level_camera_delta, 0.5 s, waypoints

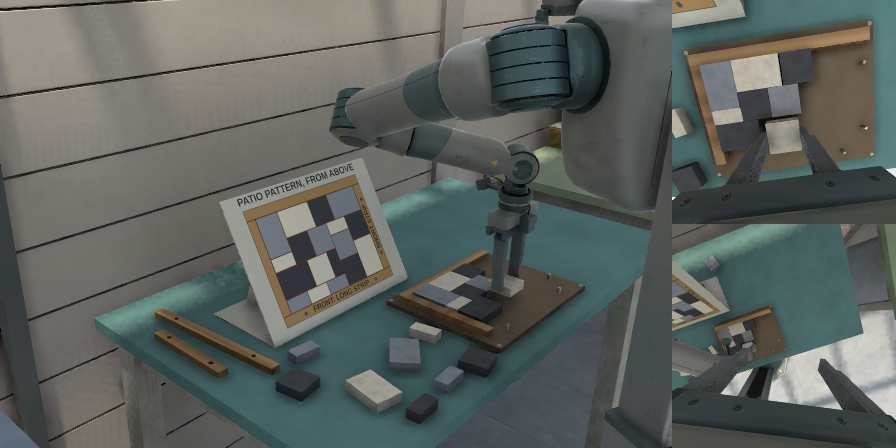R 497 270 1554, 0 100 0, 94 0 35, 128. L 371 683 1376, 0 100 0, 68 0 73, 57. Base. Camera 1628, 0 38 93, 100 -1 0

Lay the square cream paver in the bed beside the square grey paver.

R500500500 L496527501500500500490 B500500500
